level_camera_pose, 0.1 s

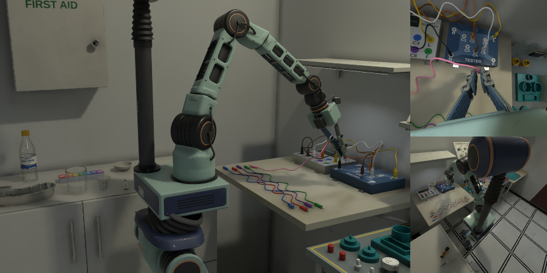R 500 411 1521, 49 87 5, 64 -32 -70, 10. Base. Camera 555, 0 23 97, 100 0 0
R625603630549587505564468430010 B500500500

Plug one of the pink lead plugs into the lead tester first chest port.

R634603641553583518552484416000
